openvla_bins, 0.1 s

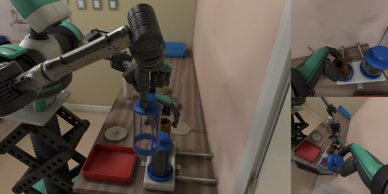R 4 4 569, -1 88 48, 20 -47 86, 34, tips 16 22 124, 24 71 125, 6 72 125, -10 43 56, -22 42 50. L 68 104 855, 4 99 16, -99 6 -12, 66, tips 15 -7 124, 24 -88 126, 6 -87 125, -10 -40 66, -21 -39 60. Base. Camera 656, 0 -88 -48

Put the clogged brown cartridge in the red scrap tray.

128 128 128 128 128 128 52 128 128 128 128 128 128 128 128 128 128 128 128 128 128 128 128 128 129 128 128 128 152 128 127 128 128 129 128 128 130 128 128 128 128 128 128 128 128 128 128
